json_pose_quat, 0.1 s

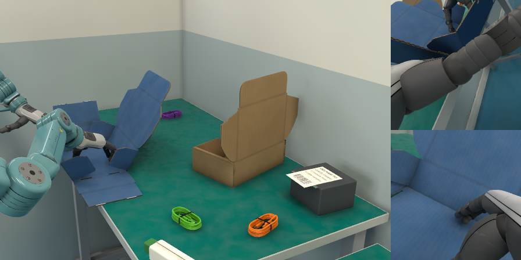R 534 175 820, 0 43 -90, 99 12 6, 88, tips 16 0 125, 21 102 125, 4 102 125. L 412 425 803, 17 -11 -98, -76 62 -20, 96, tips 122 -1 32, 27 -146 95, 5 -154 101. Base. Camera 355 -1069 1374, 36 87 -35, 92 -38 0
{"right": {"position": [0.534, 0.175, 0.820], "rotation": [0.144, -0.641, -0.736, -0.166], "gripper": 0.088, "thumb": [0.016, 0.000, 0.125], "index": [0.021, 0.102, 0.125], "middle": [0.004, 0.102, 0.125]}, "left": {"position": [0.412, 0.425, 0.803], "rotation": [0.052, -0.428, 0.898, -0.087], "gripper": 0.096, "thumb": [0.122, -0.001, 0.032], "index": [0.027, -0.146, 0.095], "middle": [0.005, -0.154, 0.101]}, "base": [0.000, 0.000, 0.000]}

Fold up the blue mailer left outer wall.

{"right": {"position": [0.533, 0.174, 0.817], "rotation": [0.141, -0.640, -0.737, -0.166], "gripper": 0.091, "thumb": [0.012, -0.003, 0.124], "middle": [0.005, 0.102, 0.125]}, "left": {"position": [0.421, 0.417, 0.814], "rotation": [0.036, -0.388, 0.917, -0.089], "thumb": [0.122, 0.000, 0.032], "index": [0.028, -0.150, 0.088], "middle": [0.005, -0.153, 0.102]}}
